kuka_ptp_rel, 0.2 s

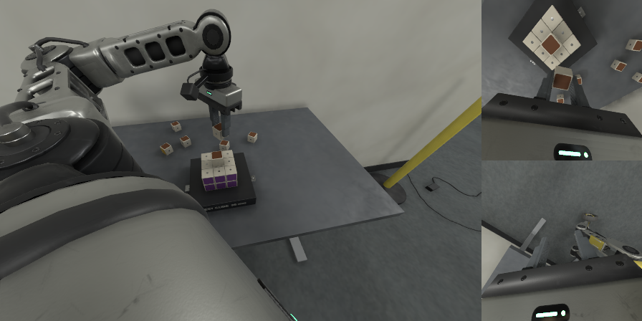R joints 122 78 -106 122 104 -100 -66, 339 -325 1011, 0 0 -100, -94 -34 0, 51. L joints 92 87 -78 126 98 -103 -139, 312 358 983, -2 2 -100, -3 100 2, 30. Torso joints 374. Base. Head 46 47. Camera 95 57 1247, 48 49 -73, 72 -70 0

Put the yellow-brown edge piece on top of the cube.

R: PTP_REL {A1 -0.67, A2 -0.05, A3 0.90, A4 -0.14, A5 0.04, A6 -0.29, A7 0.01}
L: PTP_REL {A1 7.89, A2 -6.75, A3 -8.29, A4 1.80, A5 1.77, A6 1.73, A7 -11.18}
L: GRIP(20.3)
SET_torso({t1 -1.1})
